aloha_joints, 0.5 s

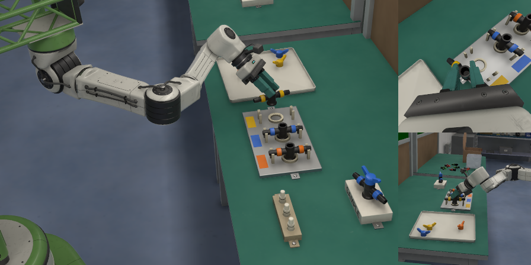R joints 72 86 -93 108 39 -95 -82, 873 -355 890, 34 -65 -68, -89 -46 0, 26. Torso joints 235. Base. Camera -158 -1506 1886, 43 68 -60, 80 -59 -8
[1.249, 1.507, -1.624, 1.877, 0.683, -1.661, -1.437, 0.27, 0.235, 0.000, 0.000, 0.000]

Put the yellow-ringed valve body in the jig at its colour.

[1.250, 1.495, -1.620, 1.782, 0.692, -1.752, -1.360, 0.00, 0.235, 0.000, 0.000, 0.000]
